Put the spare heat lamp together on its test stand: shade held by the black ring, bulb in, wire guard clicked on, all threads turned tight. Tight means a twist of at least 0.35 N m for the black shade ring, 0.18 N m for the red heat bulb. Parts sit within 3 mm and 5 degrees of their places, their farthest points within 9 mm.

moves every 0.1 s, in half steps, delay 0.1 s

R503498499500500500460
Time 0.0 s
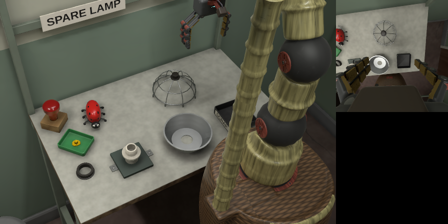C548 R542734543500600501591500542132e574610459

R505502496499500502460
R506510490498498503460
R511526481499496506500
R517542473496494511500
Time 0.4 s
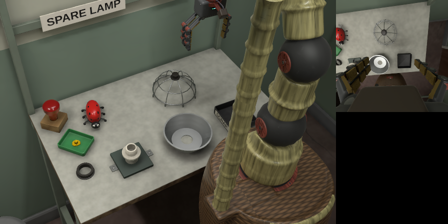C548 R543737541497600499590503544127e574610459

R523558462492492516460
R527572455490490520460
R530580450488488521460
R529582448487488522460
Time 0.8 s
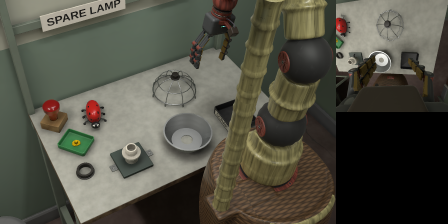C548 R548753532484598491585518549093e576613464

R529582448486488524460
R528582449487486522460
R525580450486486520460
R522578452487488518467
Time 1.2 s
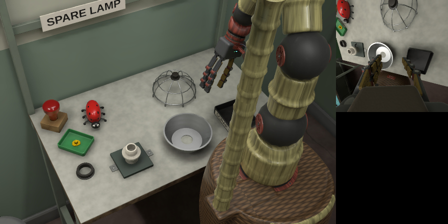C548 R553771522470593478575537554056e580621478

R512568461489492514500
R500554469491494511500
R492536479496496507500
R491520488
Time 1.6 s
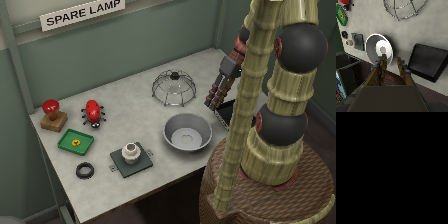C548 R554784515463588470569548555032e582630489

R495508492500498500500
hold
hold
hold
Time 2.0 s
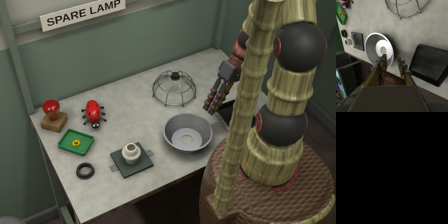C548 R553785515463588470568548555032e581631490

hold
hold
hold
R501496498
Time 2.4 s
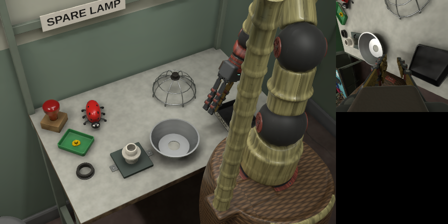C548 R553785515463588470568548555032e581631490

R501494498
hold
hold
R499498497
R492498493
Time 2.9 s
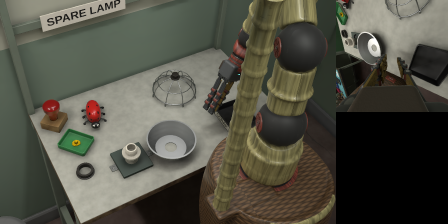C548 R553785515463588470568548555032e581630490

R484498488
R467498480
R452500471
R446510465
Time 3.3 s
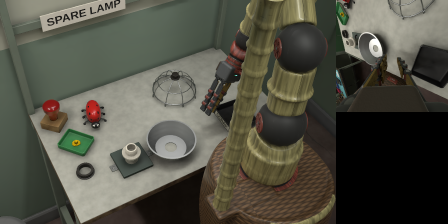C548 R549785513463588470568548555032e579630489

R446522465
R458538470
R469548474
R481544481
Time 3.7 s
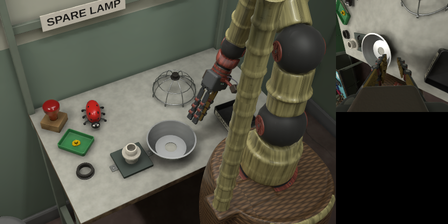C548 R537792505464588470568547555032e570635491

R487534487502502501485
R492522490
R495514492
hold
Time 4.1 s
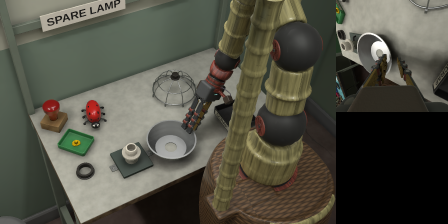C548 R534799503463588470569547555032e568639493

hold
hold
R501498498500500500478
hold
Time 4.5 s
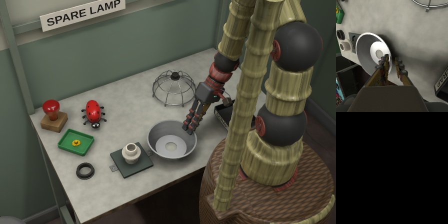C548 R534800502463588471569547555017e568639493

hold
hold
hold
hold
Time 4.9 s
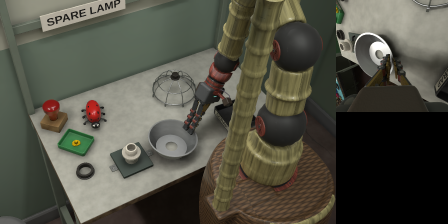C548 R534800502463588471569547555009e567639493

hold
hold
hold
hold
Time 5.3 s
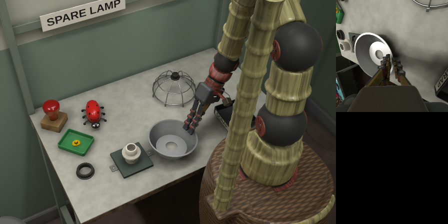C548 R534800502463588470569547555008e567639493

hold
hold
R504498500
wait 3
R501486498
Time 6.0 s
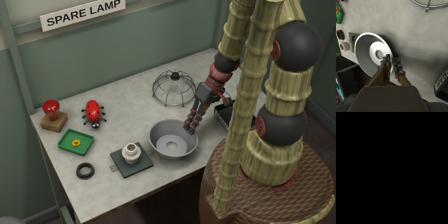C548 R534800503463588471569547555008e568639493

R501474498500498500500
R499456497500496500500
R493440496500492500500
R475426492500488500500
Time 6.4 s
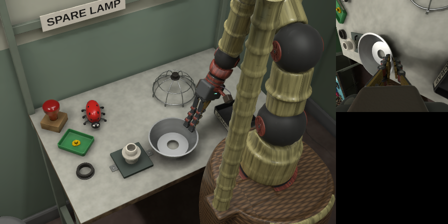C548 R534793502464588470568547557008e568633487

R454420484501484498500
R433426479501482498500
R418438474499482497500
R409452473498482499500
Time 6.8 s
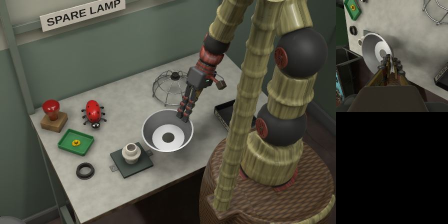C548 R522778499470590468562544565008e563623475

R404462473500482500500
R407474472502484501500
R415484474502486501500
R440506480499490502500
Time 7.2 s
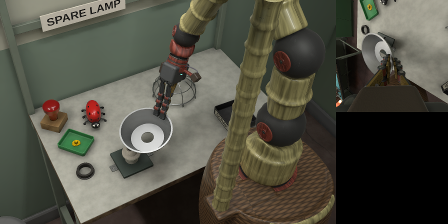C548 R501771493477591466554542573008e553622470

R465526488499492502500
R489528496
R500518500
R504508500
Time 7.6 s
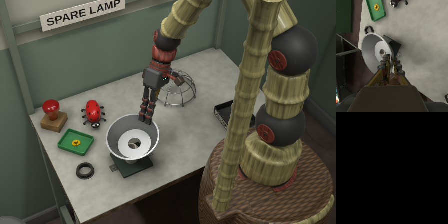C548 R494776491478591464550542576008e548626473

R504502498
hold
hold
hold
